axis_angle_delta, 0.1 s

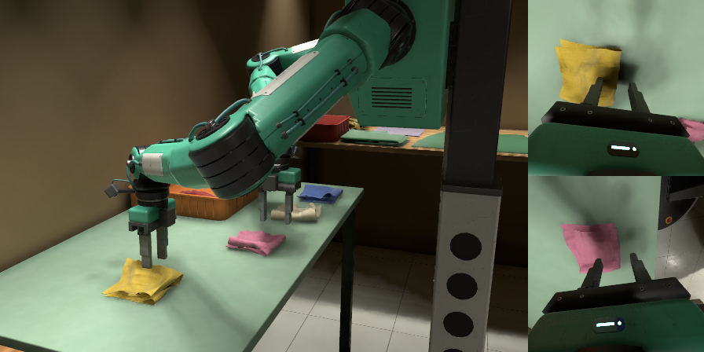R 306 147 78, 0 1 -100, -100 0 0, 52. L 496 379 40, 0 5 -100, 1 -100 -5, 48. Base. Camera -103 1239 489, 36 -90 -26, -93 -37 -1

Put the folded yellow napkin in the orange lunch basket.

right position: 0.0 0.0 0.0
left position: 0.0 0.0 -1.4; rotation: 0.54 -0.27 0.79 0.3
base: 0.0 0.0 0.0
